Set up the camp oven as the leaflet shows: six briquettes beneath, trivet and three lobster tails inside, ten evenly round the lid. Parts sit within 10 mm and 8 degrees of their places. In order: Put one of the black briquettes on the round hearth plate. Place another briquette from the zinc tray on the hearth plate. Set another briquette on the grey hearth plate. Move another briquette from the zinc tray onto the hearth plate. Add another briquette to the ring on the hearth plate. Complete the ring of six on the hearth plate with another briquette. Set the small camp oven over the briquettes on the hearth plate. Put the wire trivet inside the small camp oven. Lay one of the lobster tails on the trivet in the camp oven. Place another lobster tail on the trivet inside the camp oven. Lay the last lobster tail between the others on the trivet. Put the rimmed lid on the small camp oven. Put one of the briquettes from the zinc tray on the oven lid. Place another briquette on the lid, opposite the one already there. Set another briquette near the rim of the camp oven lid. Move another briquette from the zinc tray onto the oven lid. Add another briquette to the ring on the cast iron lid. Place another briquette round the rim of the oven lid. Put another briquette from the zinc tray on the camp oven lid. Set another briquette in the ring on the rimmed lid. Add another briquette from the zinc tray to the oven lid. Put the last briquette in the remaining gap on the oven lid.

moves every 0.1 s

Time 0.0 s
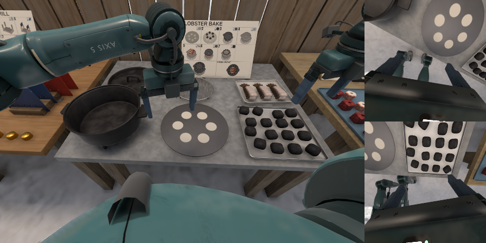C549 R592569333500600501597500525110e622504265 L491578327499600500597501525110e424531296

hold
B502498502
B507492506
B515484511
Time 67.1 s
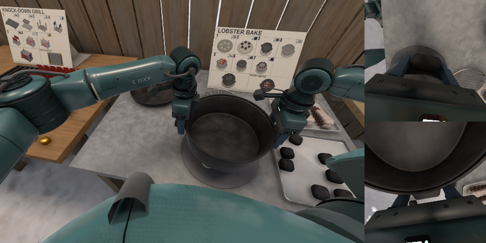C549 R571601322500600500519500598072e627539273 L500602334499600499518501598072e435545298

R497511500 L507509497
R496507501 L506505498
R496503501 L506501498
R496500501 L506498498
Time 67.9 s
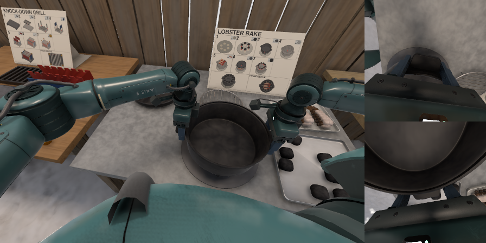C548 R571609323501600501519499598072e627540275 L500609335499600500518500598072e436549298

R499503500499501501506 L502504499501501499506
R503503499500501500516 L498504500500502499516
R507503499 L494501501
R510503498 L492499502
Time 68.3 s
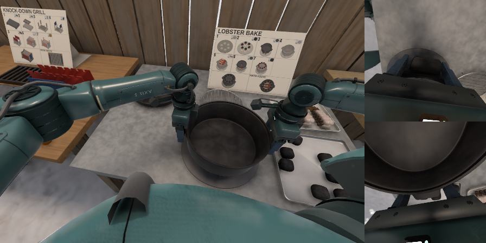C549 R572609322499600501519499598072e628539273 L499610334500600500520500598086e435550298

hold
hold
R500499500500500500500
hold
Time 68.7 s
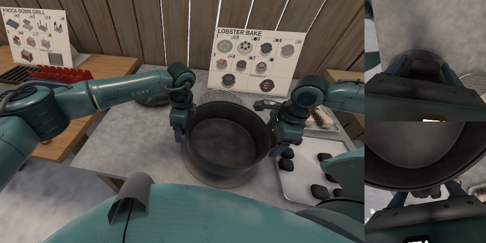C549 R574610322500600500519500598088e628538272 L498610335500600500520500598088e434549298

hold
R500490500 L500490500
R500479500 L499478500
R500468501500502500500 L497464499
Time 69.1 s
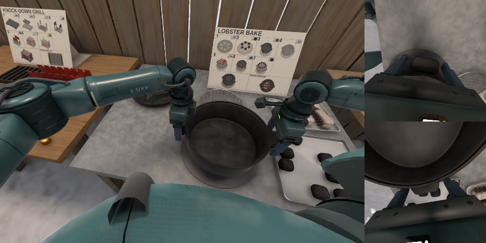C549 R574605322500600501519499598088e628537271 L498605335500600500520500598088e433547298

R499463504500505500493 L494457498
R493468519500513500500 L483456494
R487478536501520500488 L471460489
R483489547501524500500e481518545 L460470485
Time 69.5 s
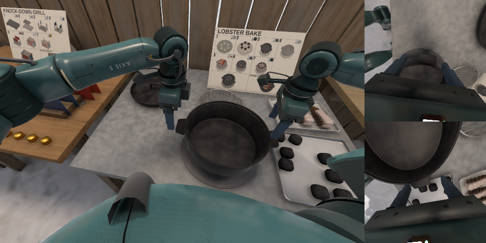C549 R571593330500600501536499593075e626540278 L491587332500600501520499598088e425538297

R482496550501525499494e477514546 L454479482
R482499551501525499500e474512544 L450487481
R482500552502525500494e471512541 L448492480
R482501551502525500500 L448497480
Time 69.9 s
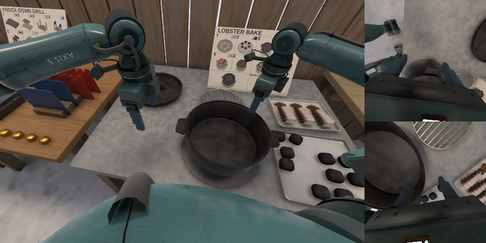C549 R564591351500600502567498574063e615545296 L471580324500600501520499598088e405536289

R482502551502526500493 L448499479
R482504551502525500500 L448501480
R482508551503525500494 L449501480
R483515550503525501500 L448501480
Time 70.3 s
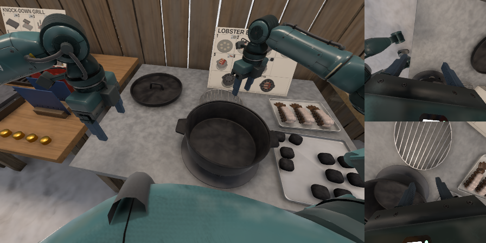C549 R556593372501600503590498544049e600549311 L449580316500600500520499598088e387537275

R484521548503525501495 L448500480
R486530541503525501500 L449500481
R488538535503525501500 L449501480
R492544525502524501500 L452502481
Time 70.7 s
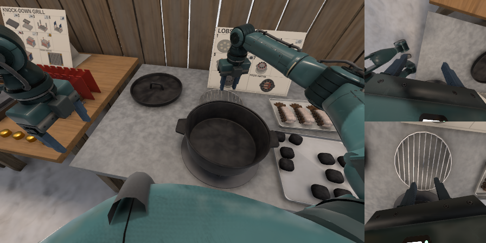C549 R550602388501600505599499513044e583553320 L430580308500600500520500598088e373538256

R496543516502521501500 L457503483
R499536508502516501500e487512502 L467505488
R500526504502512500500e494507500 L478506492
R500513502 L490505496
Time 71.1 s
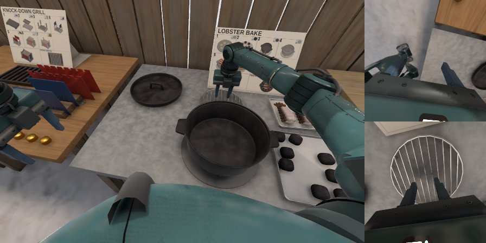C549 R548619394501600507599500483044e576558321 L413582302500600500520500598088e368539243

hold
hold
R501500499500500500500
hold
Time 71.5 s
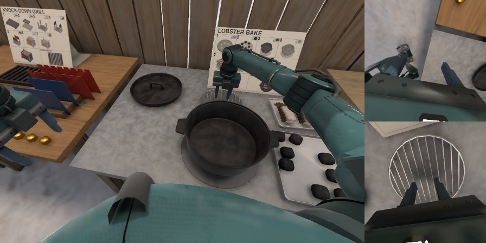C549 R548620394502600507598500482044e576558321 L412583301500600500520500598088e368539242

R500501500
R501508499
R502515498
R502517498
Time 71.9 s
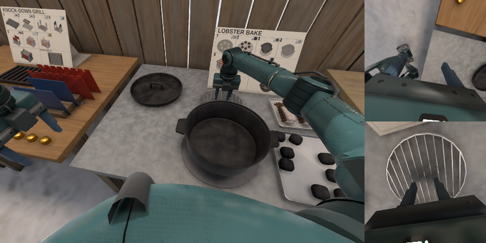C549 R549622394502600507598500482044e576560321 L412583301500600500520500598088e368539242

R501515500
R500513500
R500513500
R500508500
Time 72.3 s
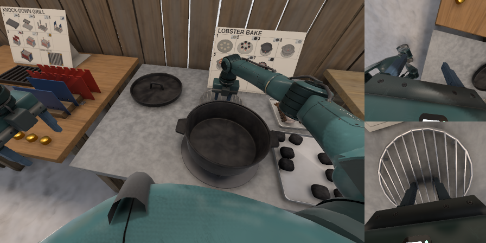C549 R549629394502600507598500482044e574562320 L412583301500600500520500598088e368539242

R500503500500501500500
hold
R500499500500500500486
hold
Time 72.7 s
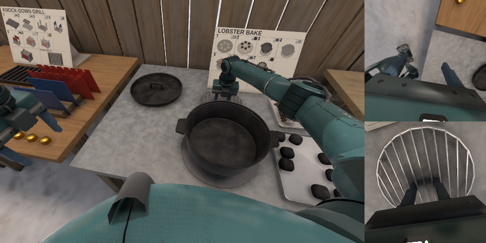C549 R549630394502600507598500481041e574563320 L412583301500600500520500598088e368539242

hold
hold
hold
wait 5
R500491500
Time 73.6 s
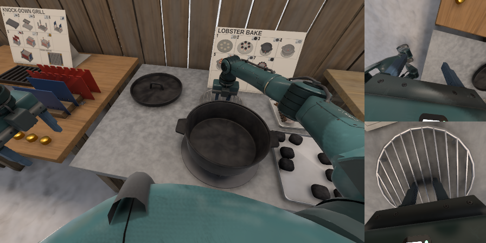C549 R549630394502600507598499481040e574562320 L412583301500600500520500598088e368539242

R500481500
R500468501
R499459501
R500452500
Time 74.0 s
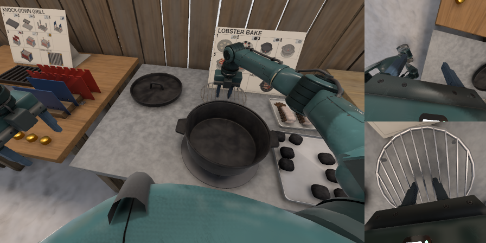C549 R549616394502600507598500481040e577558321 L412583301500600500520500598088e368539242

R500448500
R500447500e506476502
R499448497e506476502
R497458483e516485496
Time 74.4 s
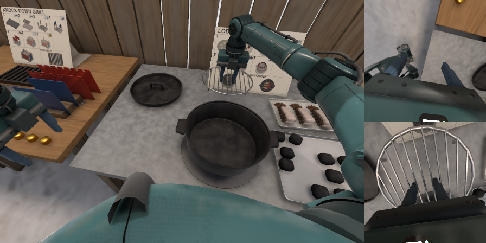C549 R549594393502600507598500481040e580549322 L412583301500600500520500598088e368539242

R494469468e526494490
R492483456e531500486
R490493450
R490499448
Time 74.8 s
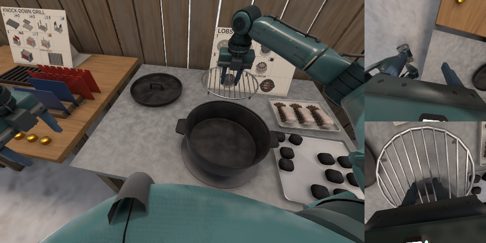C549 R545588374502600508598500481040e592548316 L412583301500600500520500598088e368539242

R490500447
R489500447
R489501447
R489501447
